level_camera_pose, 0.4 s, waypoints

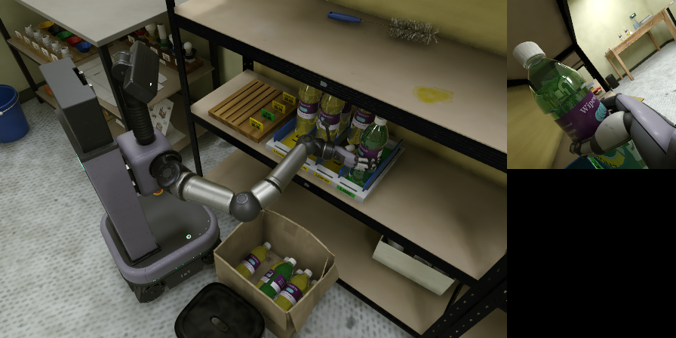R 367 798 801, 96 2 29, 29 0 -96, 57, tips 11 6 105, 16 76 106, 3 76 105, -11 77 102. Base. Camera 1521, 0 74 67, 100 0 0
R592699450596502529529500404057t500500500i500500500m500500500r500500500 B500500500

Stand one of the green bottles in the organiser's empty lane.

R608696473568505573573501432040t505525497i501488500m501492500r500494500
